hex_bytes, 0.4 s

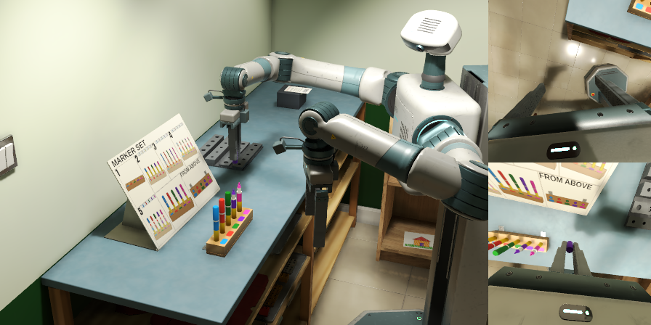R -33 861 1876, 0 100 0, 36 -1 93, 16. L 159 754 1254, 0 100 0, -4 0 100, 128. Base. Camera 1836, 0 43 90, 100 0 0

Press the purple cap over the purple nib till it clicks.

65337377C800800800FFF8007FC801800800800000800800800
